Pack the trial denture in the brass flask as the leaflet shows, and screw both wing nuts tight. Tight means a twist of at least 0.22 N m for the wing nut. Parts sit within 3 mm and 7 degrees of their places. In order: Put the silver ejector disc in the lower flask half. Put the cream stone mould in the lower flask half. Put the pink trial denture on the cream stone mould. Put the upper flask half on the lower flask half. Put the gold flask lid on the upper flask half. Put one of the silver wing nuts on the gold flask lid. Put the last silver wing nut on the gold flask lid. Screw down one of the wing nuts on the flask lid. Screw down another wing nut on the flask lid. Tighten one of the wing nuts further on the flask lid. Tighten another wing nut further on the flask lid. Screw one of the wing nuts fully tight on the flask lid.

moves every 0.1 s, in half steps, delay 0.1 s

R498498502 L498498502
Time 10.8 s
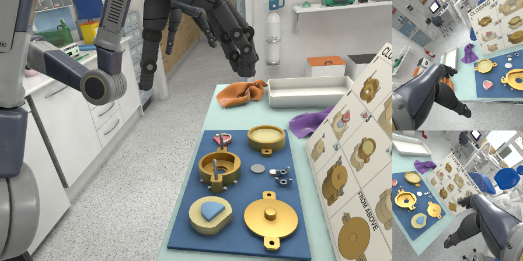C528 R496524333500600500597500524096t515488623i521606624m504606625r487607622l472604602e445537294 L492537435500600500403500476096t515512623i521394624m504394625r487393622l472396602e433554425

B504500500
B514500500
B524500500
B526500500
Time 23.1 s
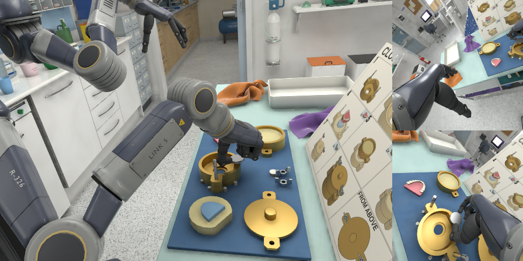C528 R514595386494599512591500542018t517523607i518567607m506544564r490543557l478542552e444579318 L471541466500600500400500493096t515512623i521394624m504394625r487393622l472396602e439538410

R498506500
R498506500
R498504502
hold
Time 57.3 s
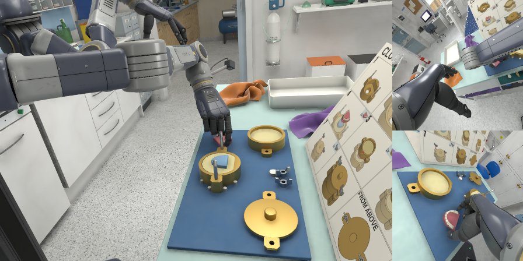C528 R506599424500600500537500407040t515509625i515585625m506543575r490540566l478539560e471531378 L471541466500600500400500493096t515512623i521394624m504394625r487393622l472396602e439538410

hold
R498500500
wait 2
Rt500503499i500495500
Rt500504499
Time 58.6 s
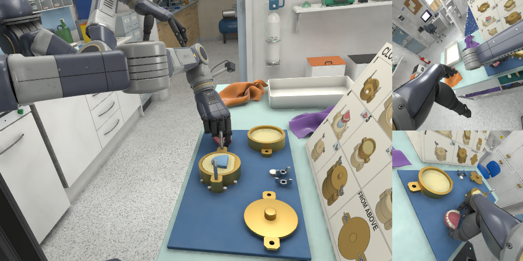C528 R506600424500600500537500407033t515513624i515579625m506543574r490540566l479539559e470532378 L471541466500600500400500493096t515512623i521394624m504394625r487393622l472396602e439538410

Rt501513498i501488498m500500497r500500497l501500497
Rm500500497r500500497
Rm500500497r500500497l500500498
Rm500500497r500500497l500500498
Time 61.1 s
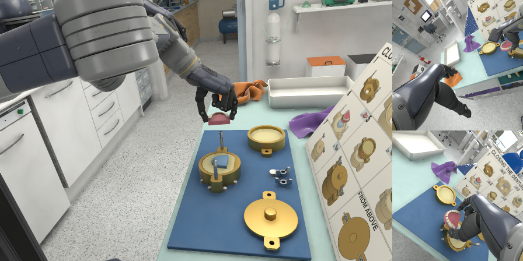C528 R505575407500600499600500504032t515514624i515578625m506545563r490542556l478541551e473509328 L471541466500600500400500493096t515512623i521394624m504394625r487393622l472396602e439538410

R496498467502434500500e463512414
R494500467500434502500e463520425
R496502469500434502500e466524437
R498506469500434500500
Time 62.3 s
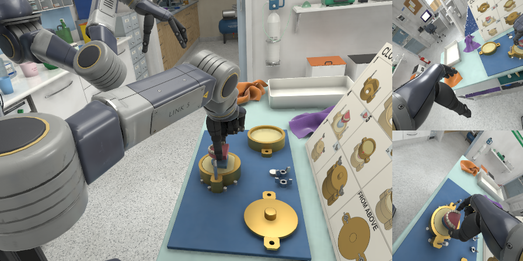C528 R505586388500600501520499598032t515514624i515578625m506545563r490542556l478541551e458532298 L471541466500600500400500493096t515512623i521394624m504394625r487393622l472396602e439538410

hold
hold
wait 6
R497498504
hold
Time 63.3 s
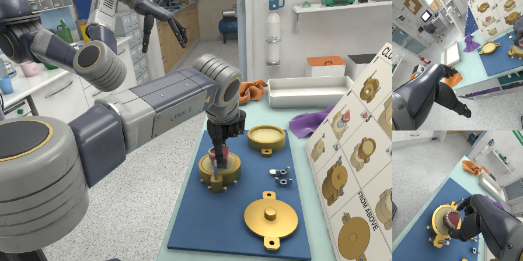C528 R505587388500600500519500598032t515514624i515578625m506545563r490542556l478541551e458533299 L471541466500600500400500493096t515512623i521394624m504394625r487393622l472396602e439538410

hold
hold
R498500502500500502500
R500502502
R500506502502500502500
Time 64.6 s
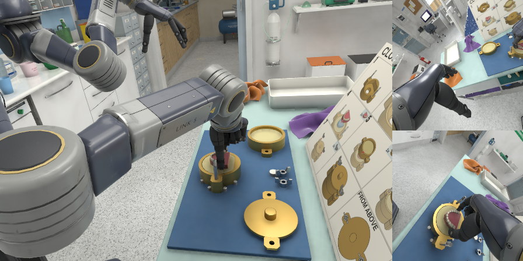C528 R505592388497600501519500598032t515514624i515578625m506545563r490542556l478541551e458537300 L471541466500600500400500493096t515512623i521394624m504394625r487393622l472396602e439538410

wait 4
Rt500506500i500494500
Rt499500500i500499500
Rt500499500i500501500
Rt500498500i500503500
Rt500497500i500503500
hold
Ri500502500m500499503r500499502l500499502
Rm500500506r501497503l500499504
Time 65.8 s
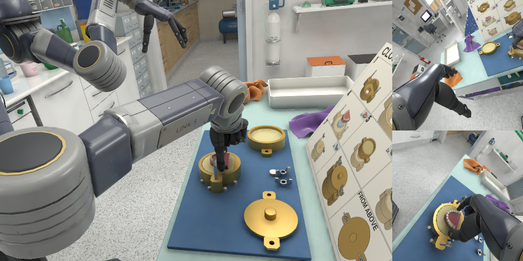C528 R505592388497600501519500598038t515510624i515582625m506545563r490542556l478541551e458537300 L471541466500600500400500493096t515512623i521394624m504394625r487393622l472396602e439538410

Rm500499507r500499506l500499503
Rm500500506r500500504l501498503
Rm500500505r500499503l501498503
Rt500501500r500500502l501499503
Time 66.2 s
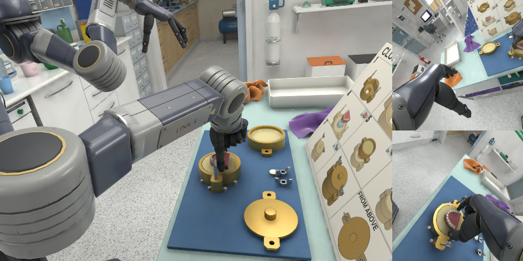C528 R505592388497600501519500598038t515510624i515583625m506543570r490540562l478540555e458537300 L471541466500600500400500493096t515512623i521394624m504394625r487393622l472396602e439538410

R498496502m500500502r500500502
R498492502r500500502l500500502
R496482501500500498500r500500502
R496466501
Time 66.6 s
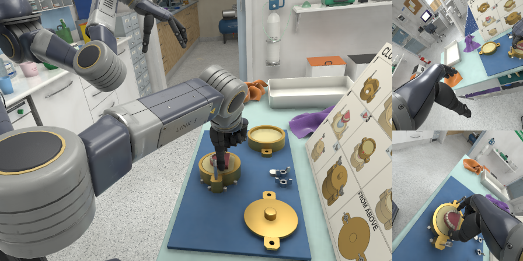C528 R505592388497600501519500598038t515510624i515583625m506544574r490540564l479539558e458537300 L471541466500600500400500493096t515512623i521394624m504394625r487393622l472396602e439538410

R496454501498500498500l500501501e504470499
R498446502498500498500r500500501e504466499
R498450502498500498500e504472501
R496464501498500498500e502482500
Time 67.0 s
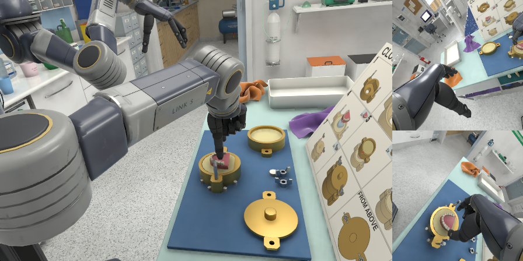C528 R505582388499600501519500598038t515510624i515583625m506544574r490540566l478539560e458531299 L471541466500600500400500493096t515512623i521394624m504394625r487393622l472396602e439538410

R496480501e502492502
R498492500e502498502
Re502500502
hold
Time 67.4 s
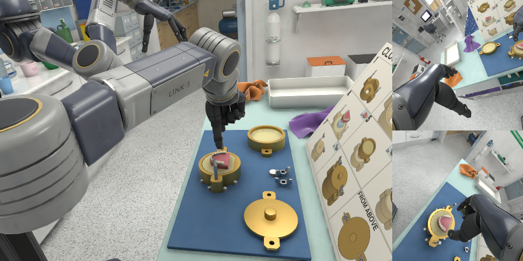C528 R505577388500600500519500598038t515510624i515583625m506544574r490540566l478539560e459528299 L471541466500600500400500493096t515512623i521394624m504394625r487393622l472396602e439537410

hold
hold
Rt500498500i500503499m500500501
Rt500488500i501515497m499504512r500500505l501499501
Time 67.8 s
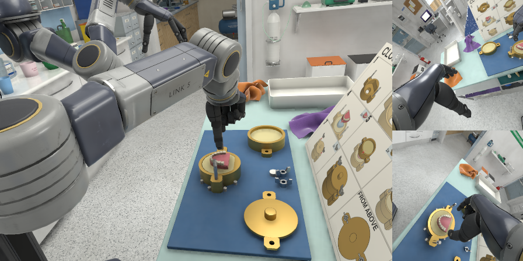C528 R505577388500600500519500598038t515510624i515583625m506544574r490540566l478539560e458528299 L471541466500600500400500493096t515512623i521394624m504394625r487393622l472396602e439538410

Rt500471496i503531492m498527535r498508526l501500516
Rt500461487i505539485m497564538r496544547l497520540
Rt499469485i505527487m499577519r497575536l490560538
Rt500482486i503516489r499574511l490582506
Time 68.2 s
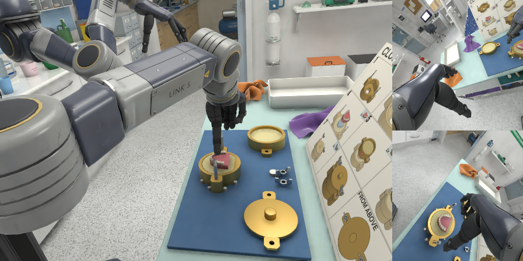C528 R505577388500600500519500598096t515476617i519620614m504588616r490564608l477548593e458528299 L471541466500600500400500493096t515512623i521394624m504394625r487393622l472396602e439538410

Rr499544493l493559487
Rt501497496m500510495l499528481
Rr500510494l501509490
R499498504500504500500t500506506i500492507m500493507r500495506l504491508
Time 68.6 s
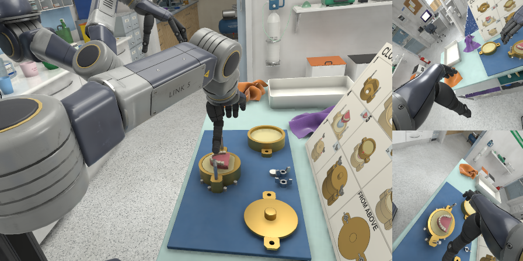C528 R505577388500600500519500598096t515464606i521630607m504629608r487626607l469624585e458528299 L471541466500600500400500493096t515512623i521394624m504394625r487393622l472396602e439537410

R505494511500510500500t500512510i500488510m500489510r500491508l503489511
R514492518500522498500i500489509m500488509r500489509l501488510
R525492527500538498500t500509506i500489508m500488508r500490507e516468518 Le502500500
R532494536500552500500i500496503m500495503r500495503e522452529
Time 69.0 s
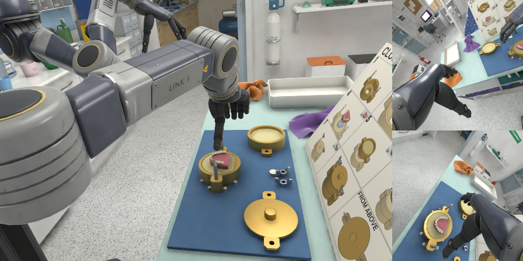C528 R508577391500600500532500595096t515475616i521618617m504618619r487617616l472608600e459526300 L471541466500600500400500493096t515512623i521394624m504394625r487393622l472396602e439537410

R538496545500560500500t500504502i500495503m500495503r500496502e530446546
R542498548500566500500t500504502i500496502
R542500548498568500500t500503502i500498501m500499501r500499501
R544502548500568498500t500504501i500493503m500496501
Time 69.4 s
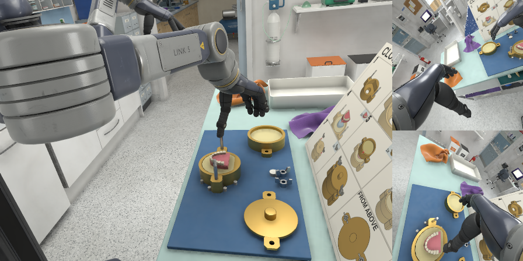C528 R517576400499600500571501570096t515481619i521611621m504611623r488612619l472605601e465515309 L471541466500600500400500493096t515512623i521394624m504394625r487393622l472396602e439537410

R544508548501568496500t500497498i500499501m500499500
R544520548500568498500t500503501e535496603
R544536548498568498500t500514504i500497500m500498500e531512615
R541546544498564498500t500524506i500491502m500495501e524530612
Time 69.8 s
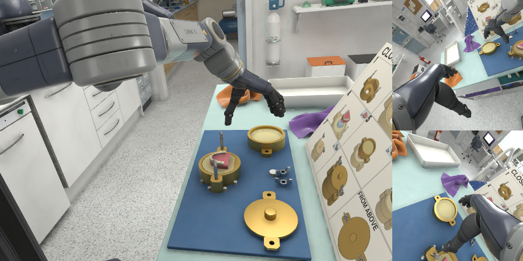C528 R528580411500600500597500525096t515483620i521610622m504610623r488612619l472605601e473511329 L471541466500600500400500493096t515512623i521394624m504394625r487393622l472396602e439537410

R535550539500558500500t500497499i500502499m500501500l500502499e514538607
R526542530500544500500t500488497
R516528518498528498500l500503498
R507516509498516498500
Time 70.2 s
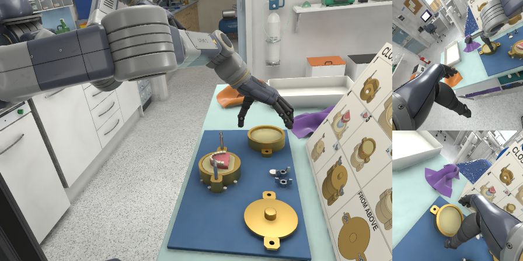C528 R535590419500600500599501487096t515486621i521610622m504610623r488612619l472607601e477517351 L471541466500600500400500493096t515512623i521394624m504394625r487393622l472396602e439537410

Rm500501500
R498500500500502500500
hold
hold
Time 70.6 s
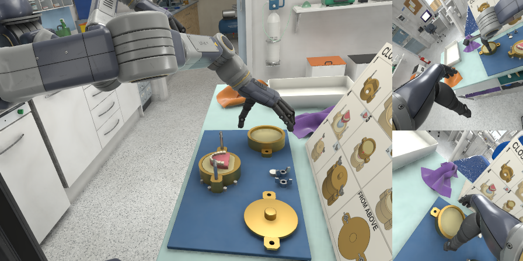C528 R536591420500600500598500481096t515483621i521610621m504611623r488612619l472608600e477519355 L471541466500600500400500493096t515512623i521394624m504394625r487393622l472396602e439537410

hold
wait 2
R498506498
R498516498
R498526498
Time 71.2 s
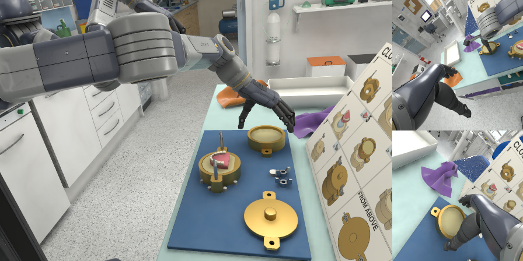C528 R536592420500600500598500482096t515483621i521610621m504611623r488612619l472608600e477520355 L471541466500600500400500493096t515512623i521394624m504394625r487393622l472396602e439537410

R498532500
R498524500
R496514499
hold
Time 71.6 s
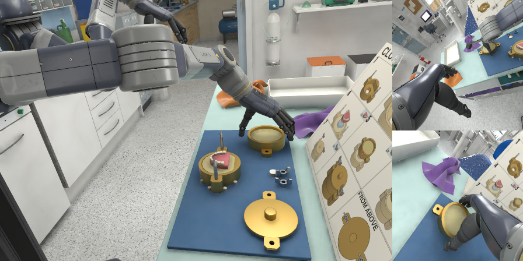C528 R536598419500600500598500482096t515483621i521610621m504611623r488612619l472608600e477523356 L471541466500600500400500493096t515512623i521394624m504394625r487393622l472396602e439537410

R498500500
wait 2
Rt502513503i500494503m500492502r500493502
Rt503524505i500484504m500484502r500484504
Rt503530506i501484504m499484502r498484504
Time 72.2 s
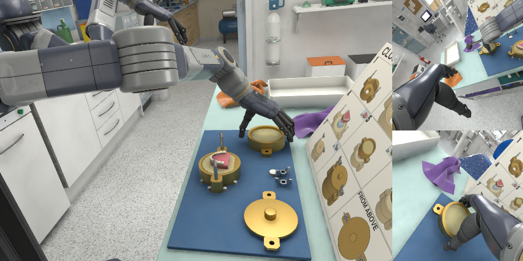C528 R536599419500600500598500482096t515486621i521609622m504609623r488610620l472608600e477524356 L471541466500600500400500493096t515512623i521394624m504394625r487393622l472396602e439537410

Rt502531503i504485503m498490503r496484502
Rt501531503i506486503m497492504r495483501
R496500499t500531503i506485503m497492503r495483501
Rt498532502i505484503r496483500
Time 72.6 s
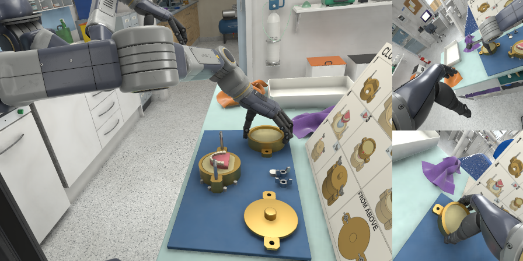C528 R536598419500600500598500482093t518495625i525603624m502604626r483596623l471608600e477524356 L471541466500600500400500493096t515512623i521394624m504394625r487393622l472396602e439537410

Rt497532502i502483503r498483500
Rt496532502i500485502l502501499
Rt496532502i498487502
hold
hold
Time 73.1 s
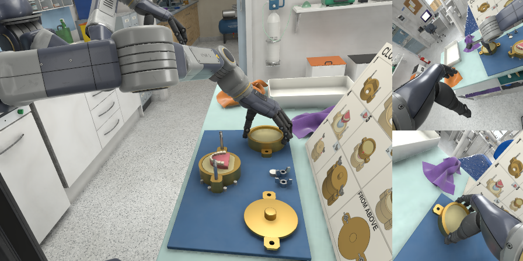C528 R536598420500600500598500482092t516494625i531600625m500603627r478594623l468607601e477524356 L471541466500600500400500493096t515512623i521394624m504394625r487393622l472396602e439537410

Rt496513501i491493501m504495499r507495499l504500500
Rt496511500i491488502m504490500r508489500
hold
Rt496513500i495487502
Rt497516500i498489501m501494500r503491500
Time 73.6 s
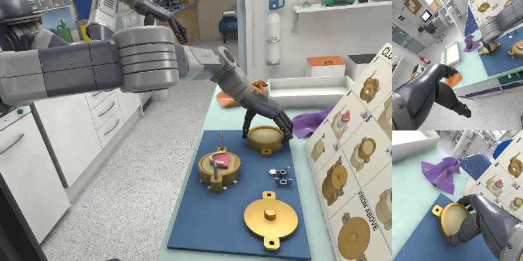C528 R537599419500600500598500481093t515491623i525599625m503600627r484593623l471607601e477524356 L471541466500600500400500493096t515512623i521394624m504394625r487393622l472396602e439537410

Rr504490500
Rt498516500i499488502m500492501r504489500
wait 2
R498496502
R498494502
R496488499
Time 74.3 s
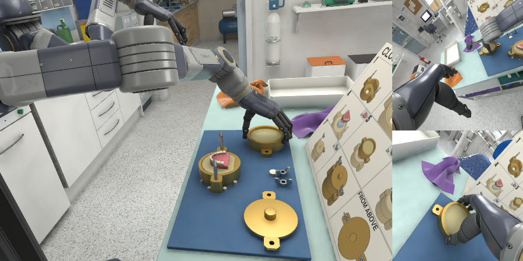C528 R536599419500600500598500482092t517494624i526601624m503602626r484595622l471607601e477524356 L471541466500600500400500493096t515512623i521394624m504394625r487393622l472396602e439537410

R494480497
R489468491e500478486
R482458486e501472480
R474446481e500470472
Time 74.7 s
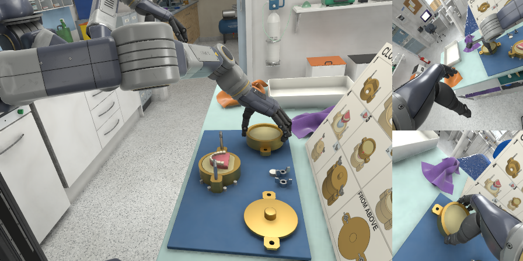C528 R535596418500600500598500482092t518494624i526601624m503602627r485595622l471607601e477521354 L471542466500600500400500493096t515512623i521394624m504394625r487393622l472396602e439537410

R471442476e498466467
R467444474e495460463
R463444471e493458463
R462446469e491464461
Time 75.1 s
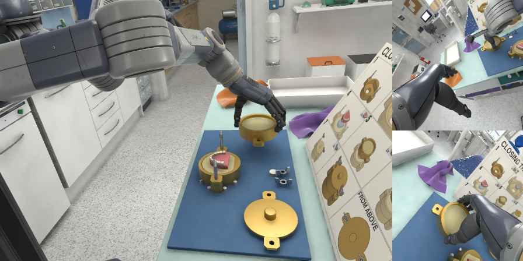C528 R529585413500600500598500482092t518494624i526601624m503602627r485595622l471607601e476513346 L471541466500600500400500493096t515512623i521394624m504394625r487393622l472396602e439537410

R460450467e489468458
R456458464e487470458
R453468462e485472458
R451478461e485478458
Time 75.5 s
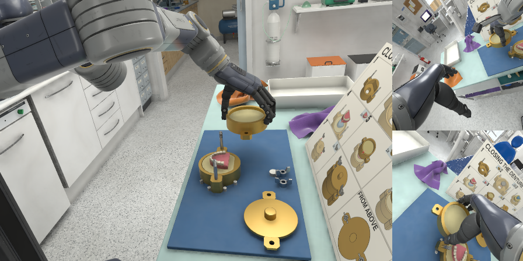C528 R521575406500600500598500482092t518494624i526601624m503602627r485595622l471607601e474505336 L471541466500600500400500493096t515512623i521394624m504394625r487393622l472396602e439537410

R449488459e485484460
R449496459e485488462
R451500461e487504458
R458500466e493520463
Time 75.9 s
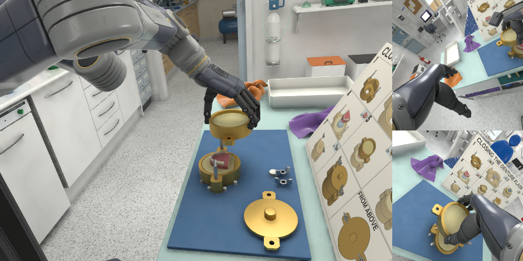C528 R510573396500600500598500482092t518494624i526601624m503602627r485595622l471607601e470501326 L471541466500600500400500493096t515512623i521394624m504394625r487393622l472396602e439537410

R467502474
R478502483
R485500492
hold
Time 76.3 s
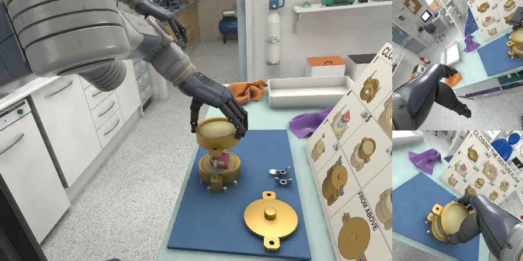C528 R503575390500600500598500482092t518494624i526601624m503602627r485595622l471607601e468504319 L471541466500600500400500493096t515512623i521394624m504394625r487393622l472396602e439537410

R496494499
hold
hold
hold
hold
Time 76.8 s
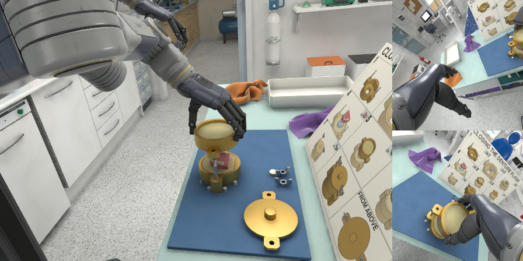C528 R502575390500600500598500482092t518494624i526601624m503602627r485595622l471607601e468504319 L471541466500600500400500493096t515512623i521394624m504394625r487393622l472396602e439537410

hold
R498496502
R498500500498502500500
R498502500
R498504500
R498506502498500498500
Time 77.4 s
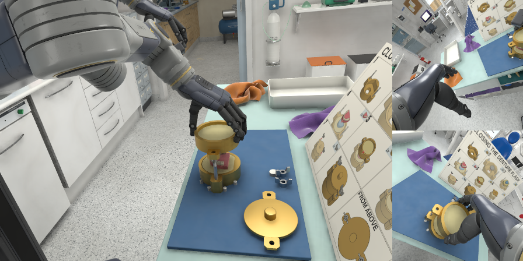C528 R502576389500600499598500481092t518494624i526601624m503602627r485595622l471607601e468504319 L471541466500600500400500493096t515512623i521394624m504394625r487393622l472396602e439537410

R498508502
R496506501
R496502501500500500500
hold
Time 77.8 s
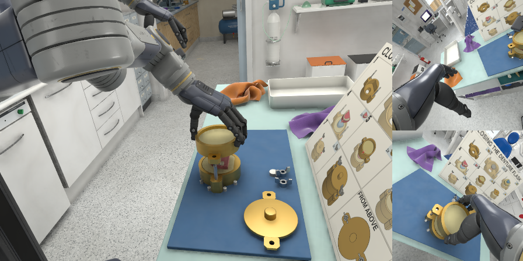C528 R503579389501600499598499481092t518494624i526601624m503602627r485595622l471607601e469506320 L471541466500600500400500493096t515512623i521394624m504394625r487393622l472396602e439537410

hold
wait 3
R498500500
R498504500
R498508502
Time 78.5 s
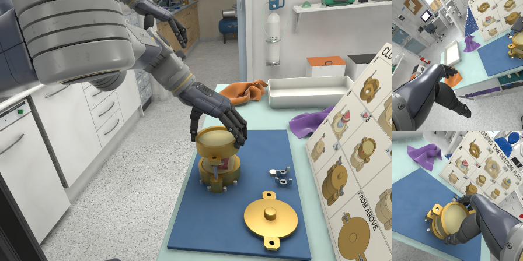C528 R503580389500600499598499481092t518494624i526601624m503602627r485595622l471607601e469507320 L471541466500600500400500493096t515512623i521394624m504394625r487393622l472396602e439537410

R496510501
R496506501
R496502501e501500504
Re501500504
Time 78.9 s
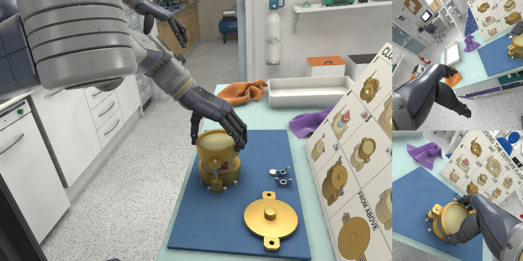C528 R503582389501600499598499481092t518494624i526601624m503602627r485595622l471607601e470508320 L471541466500600500400500493096t515512623i521394624m504394625r487393622l472396602e439537410

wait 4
R498502500
R500502502
hold
R497502504
R496502501
